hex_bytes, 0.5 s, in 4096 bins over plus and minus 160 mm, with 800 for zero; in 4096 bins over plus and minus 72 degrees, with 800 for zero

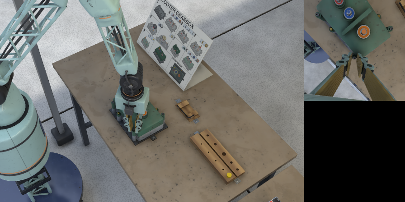R -77 1437 949, -1 100 0, 97 1 -24, 18. Camera 1547, 0 80 60, 100 0 0

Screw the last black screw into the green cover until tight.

7F48018017F87F42FCE65
